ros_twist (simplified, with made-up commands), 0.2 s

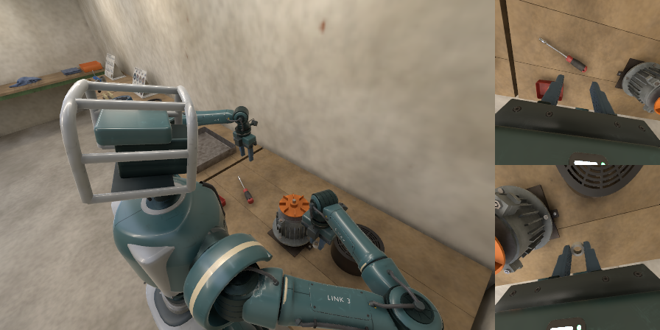R 389 -193 164, 0 1 -100, 0 -100 -1, 24. L 477 276 257, 1 -1 -100, 0 -100 1, 50. Base. Camera -29 -423 869, 46 64 -61, 76 -64 -10

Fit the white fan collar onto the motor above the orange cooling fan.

right_twist: {linear: {x: 0.058, y: 0.151, z: 0.198}, angular: {x: 0.00, y: 0.00, z: 0.00}}
right_gripper: {position: 0.000}
left_twist: {linear: {x: 0.000, y: 0.000, z: 0.000}, angular: {x: 0.00, y: 0.00, z: 0.00}}
left_gripper: {position: 0.050}
cmd_vel: {linear: {x: 0.000, y: 0.000}, angular: {z: 0.00}}
